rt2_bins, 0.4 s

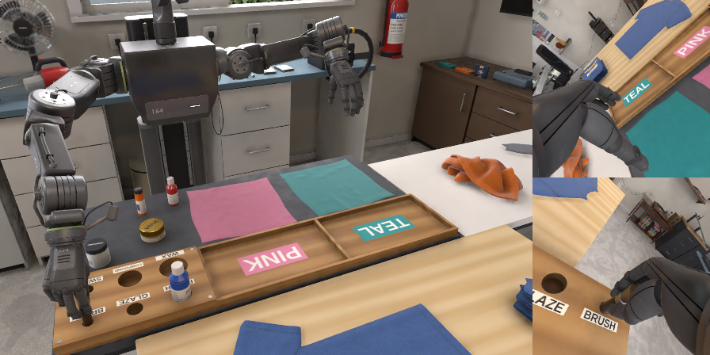R 745 -302 69, 0 0 -100, 99 -17 0, 9, tips 12 27 104, 20 47 105, 4 50 105, -9 36 47, -19 35 42. L 446 381 247, 0 0 -100, -100 0 0, 81, tips 13 10 103, 18 -89 104, 3 -90 105, -11 -90 102, -24 -88 86. Base. Camera 1345 -188 618, -81 32 -49, 37 93 -1

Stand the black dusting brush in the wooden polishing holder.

0 128 128 127 128 128 128 255 127 122 130 129 132 130 128 131 130 128 128 128 128 128 128 128 128 128 128 128 128 0 128 128 128 128 128 128 128 128 128 128 128 128 128 128 128 128 128 128
